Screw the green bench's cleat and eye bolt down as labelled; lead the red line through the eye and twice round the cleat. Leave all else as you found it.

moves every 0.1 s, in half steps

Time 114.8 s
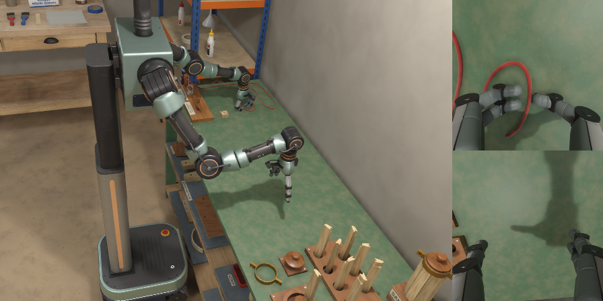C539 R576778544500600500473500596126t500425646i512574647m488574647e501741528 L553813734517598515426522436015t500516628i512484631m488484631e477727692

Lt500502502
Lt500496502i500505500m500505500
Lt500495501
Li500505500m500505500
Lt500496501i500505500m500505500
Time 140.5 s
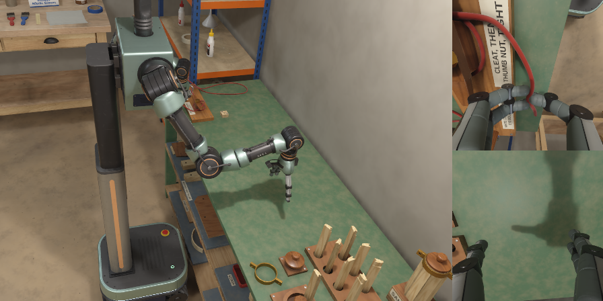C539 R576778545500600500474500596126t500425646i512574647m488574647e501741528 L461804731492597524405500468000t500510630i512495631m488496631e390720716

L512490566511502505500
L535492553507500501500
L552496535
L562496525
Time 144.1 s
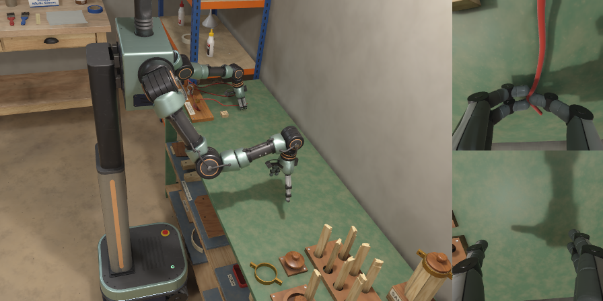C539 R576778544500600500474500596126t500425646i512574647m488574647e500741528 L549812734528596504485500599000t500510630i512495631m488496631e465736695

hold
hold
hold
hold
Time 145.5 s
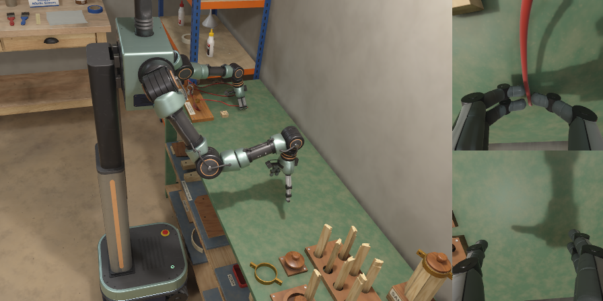C539 R576778544500600500474500596126t500425646i512574647m488574647e500741528 L549811734527596504486500599013t500517630i512486630m488487631e465736695

L497494500t500513500i500485500m500484500
L497492500t500505500i500493500m500491500
L497488500
L496480499i500499500
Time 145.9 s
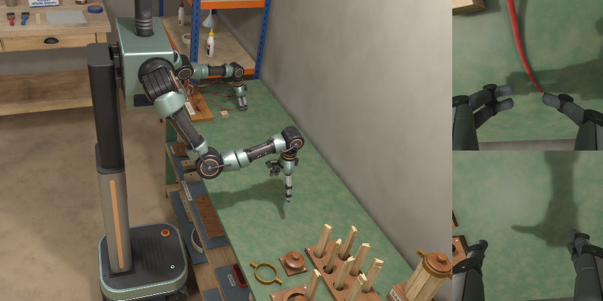C539 R576778544500600500474500596126t500425646i512574647m488574647e500741528 L549810734527596504486500599040t500529630i512473630m488472630e464736695

L492468500500498500500
L468452508497486506500
L441440516495474511500
L420436524492466517500
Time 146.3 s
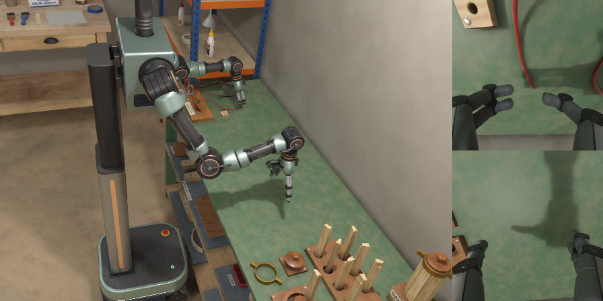C539 R576778544500600500473500596126t500425646i512574647m488574647e500741528 L543801736523597505476500597040t500529630i512472630m488472630e458738697

L413438525491464519500
L412436527491462519500
L413438525491464519500
L424444522492468517500
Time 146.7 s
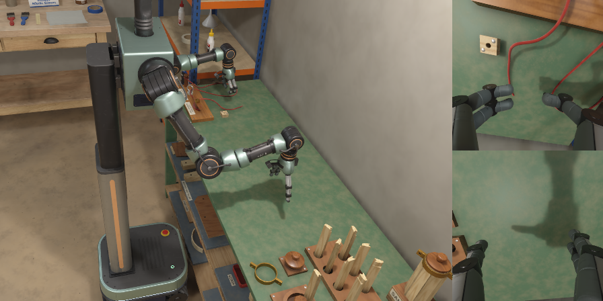C539 R576778544500600500474500596126t500425646i512574647m488574647e500741528 L525788741509600503452502588040t500529630i512472630m488472630e448737706

L435454519495474514500
L451466514495480511500
L463474510496484507500
L482486505499492504500
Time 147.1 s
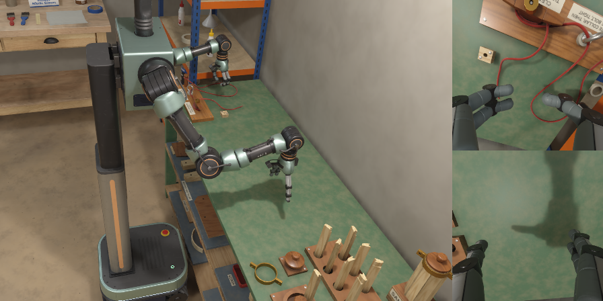C539 R576778544500600500474500596126t500425646i512574647m488574647e501741528 L515781744501600500439500579040t500529630i512472630m488472630e442734712

hold
hold
hold
hold
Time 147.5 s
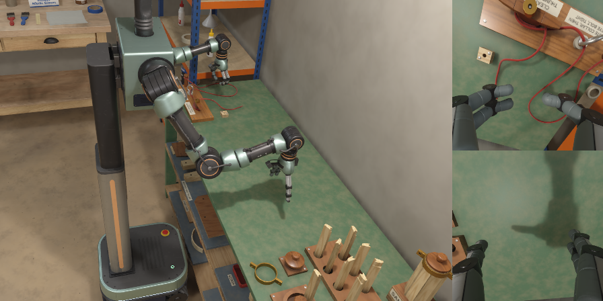C539 R576778544500600500474500596126t500425646i512574647m488574647e501741528 L514780745500600501438499578040t500529630i512472630m488472630e442734712

hold
L499498499
hold
hold
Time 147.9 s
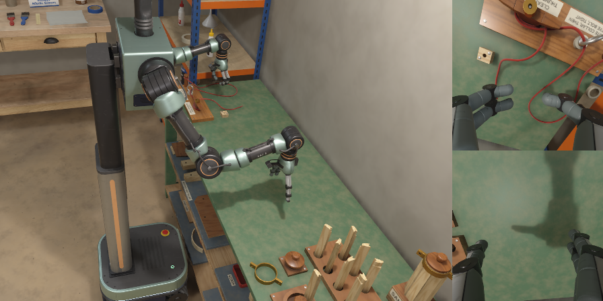C539 R576778545500600500473500596126t500425646i512574647m488574647e500741528 L514780744500600501438499578040t500529630i512472630m488472630e442734712

L499498499
hold
hold
hold
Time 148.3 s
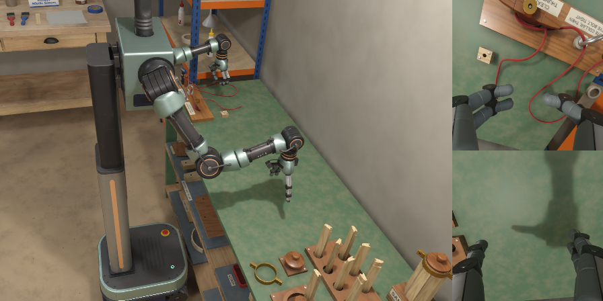C539 R576778545500600500473500596126t500425646i512574647m488574647e500741528 L514780744500600501438499578040t500529630i512472630m488472630e442734712

done
